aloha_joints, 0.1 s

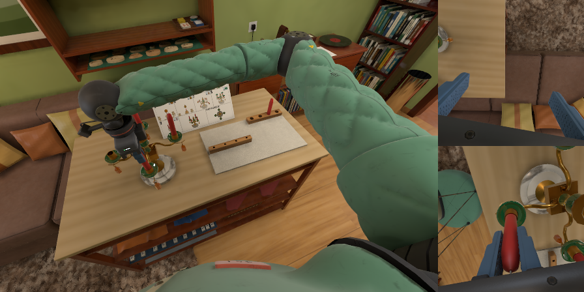R joints 88 10 -92 120 -94 92 6, 495 138 273, 3 0 -100, 97 23 3, 19. L joints 21 110 -8 110 114 -95 16, 538 598 557, 0 0 -100, 0 100 0, 110. Torso joints 750. Base. Head -9 50. Camera 137 -63 708, 63 -8 -78, -16 -99 -3
[0.360, 1.916, -0.146, 1.917, 1.985, -1.656, 0.283, 1.00, 1.542, 0.181, -1.598, 2.088, -1.641, 1.598, 0.106, 0.17, 0.750, 0.000, 0.000, 0.000, -0.163, 0.875]

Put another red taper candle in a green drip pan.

[0.370, 1.917, -0.155, 1.917, 1.985, -1.657, 0.282, 1.00, 1.536, 0.184, -1.602, 2.088, -1.648, 1.594, 0.103, 0.00, 0.749, 0.000, 0.000, 0.000, -0.163, 0.875]
